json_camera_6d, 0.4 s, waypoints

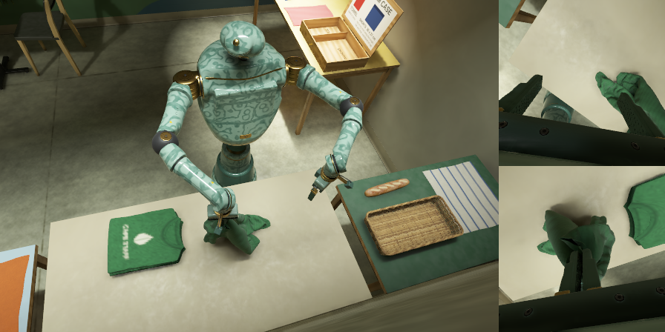R -106 220 1143, -8 51 86, -99 4 -11, 5. L 297 98 1210, -8 51 86, -70 58 -41, 110. Base. Camera 2293, 8 -51 -86
{"right": {"position": [-0.106, 0.220, 1.143], "rotation": [0.090, 0.859, -0.504, -0.993, 0.039, -0.111], "gripper": 0.005}, "left": {"position": [0.297, 0.098, 1.210], "rotation": [0.705, 0.635, -0.316, -0.705, 0.578, -0.411], "gripper": 0.110}, "base": [0.000, 0.000, 0.000]}

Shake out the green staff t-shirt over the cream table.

{"right": {"position": [-0.106, 0.219, 1.142], "rotation": [0.090, 0.858, -0.505, -0.993, 0.039, -0.110], "gripper": 0.004}, "left": {"position": [0.297, 0.097, 1.209], "rotation": [0.705, 0.635, -0.315, -0.705, 0.578, -0.411], "gripper": 0.110}, "base": [0.000, 0.000, 0.000]}
